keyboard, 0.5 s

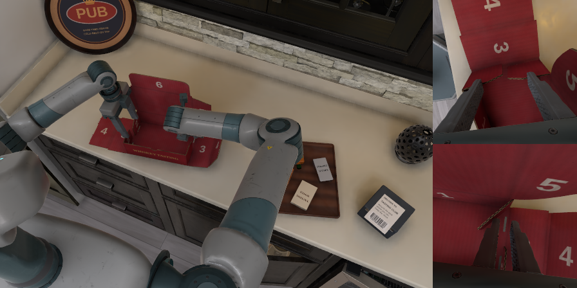R -95 1094 708, 9 91 39, 97 0 -22, 18. L -320 1067 729, 12 99 -4, 27 0 96, 74. Base. Camera 1151, 0 85 52, 100 1 0

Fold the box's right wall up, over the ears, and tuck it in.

R> a19 r1 w29
